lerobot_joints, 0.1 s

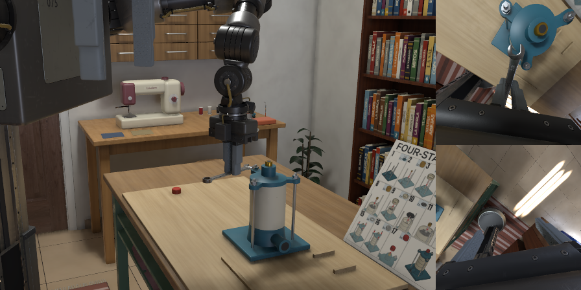R joints -19 135 29 111 -74 40 136, 426 -434 536, 0 0 -100, 0 -100 0, 110. L joints 103 23 -124 123 -59 -6 65, 419 183 232, 0 0 -100, 86 -51 0, 13. Torso joints 928. Base. Camera 622 -880 579, -21 94 -26, 98 22 0
{"right_j1.pos": -19.2, "right_j2.pos": 135.3, "right_j3.pos": 28.6, "right_j4.pos": 110.9, "right_j5.pos": -73.9, "right_j6.pos": 39.6, "right_j7.pos": 136.0, "right_grip.pos": 100, "left_j1.pos": 102.5, "left_j2.pos": 22.7, "left_j3.pos": -124.4, "left_j4.pos": 123.0, "left_j5.pos": -58.8, "left_j6.pos": -5.7, "left_j7.pos": 64.8, "left_grip.pos": 12, "t1.pos": 928.0, "forward.pos": 0.0, "left.pos": 0.0, "turn_left.pos": 0.0}

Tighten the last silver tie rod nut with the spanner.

{"right_j1.pos": -19.3, "right_j2.pos": 135.3, "right_j3.pos": 28.5, "right_j4.pos": 110.7, "right_j5.pos": -73.9, "right_j6.pos": 39.6, "right_j7.pos": 135.8, "right_grip.pos": 100, "left_j1.pos": 102.1, "left_j2.pos": 27.8, "left_j3.pos": -126.0, "left_j4.pos": 123.5, "left_j5.pos": -58.7, "left_j6.pos": -7.0, "left_j7.pos": 61.4, "left_grip.pos": 10, "t1.pos": 928.0, "forward.pos": -0.1, "left.pos": 0.1, "turn_left.pos": 0.0}
